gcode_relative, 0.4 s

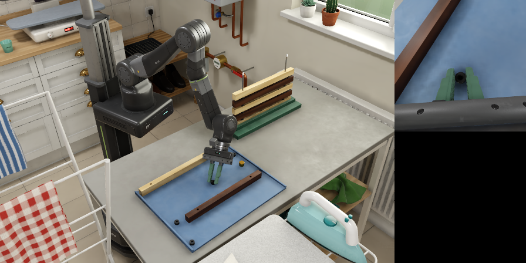R 603 -189 25, 15 -65 -74, -97 -23 0, 17. Base. Camera 1261 -1156 1146, -48 64 -60, 82 57 -4

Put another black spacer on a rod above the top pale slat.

G91 G1 X-0.1 Y0.9 Z10.7 A0.0 B0.0 C0.0 S0.4
